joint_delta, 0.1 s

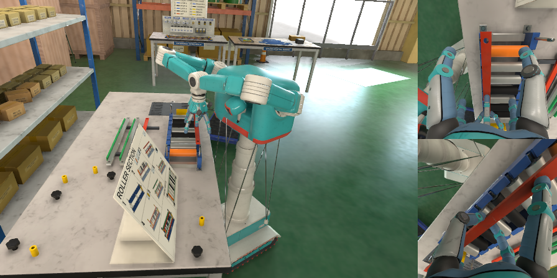R joints 100 47 -80 129 -78 79 -49, 300 -99 989, 0 0 -100, 87 -49 0, 14, tips 0 -13 122, 91 0 113, 0 14 122, -92 0 113. L joints 111 39 -86 105 -69 79 100, 384 46 1032, 0 0 -100, 96 27 0, 126, tips 0 73 123, 73 0 123, 0 -73 123, -73 0 123. Torso joints 425. Base. Camera 976 961 1586, -51 -70 -49, -83 56 6

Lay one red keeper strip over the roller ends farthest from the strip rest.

R511484492512498488534486t500522485i494500505m500469477r506500504 L500500500500500501500500 B500500500
